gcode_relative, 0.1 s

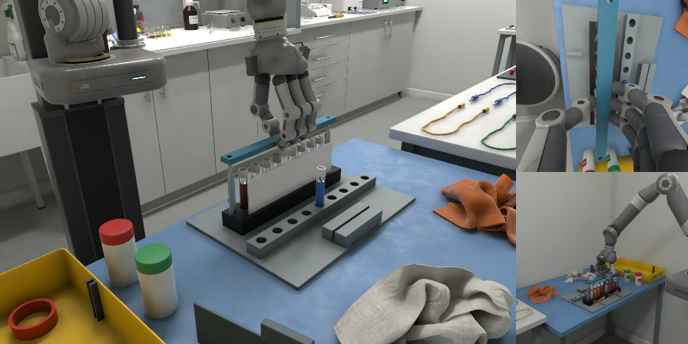R 546 229 155, 16 3 -99, 97 17 17, 19, tips 0 -20 175, 30 22 178, 0 22 177, -30 22 178. Camera 1157 -250 435, -75 51 -42, 57 82 -2

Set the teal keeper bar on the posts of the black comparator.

G91 G1 X0.3 Y0.2 Z-1.0 A0.0 B0.0 C0.0 S4.2
